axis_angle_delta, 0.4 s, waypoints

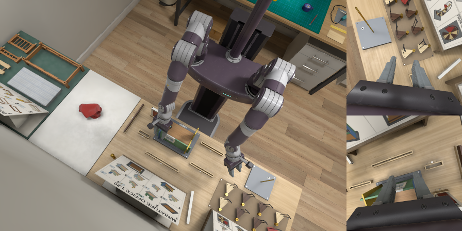R 472 -144 199, 35 7 -93, -13 -98 -12, 43. L 449 301 214, 25 49 -83, 89 -46 -1, 39. Base. Camera 785 0 1329, -37 -11 -92, -49 87 9

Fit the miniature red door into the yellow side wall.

right position: -2.4 -1.9 -0.2; rotation: -0.10 0.04 -0.99 27.7
left position: 0.0 0.0 0.0; rotation: 0.69 -0.67 -0.28 0.1
base: 0.0 0.0 0.0
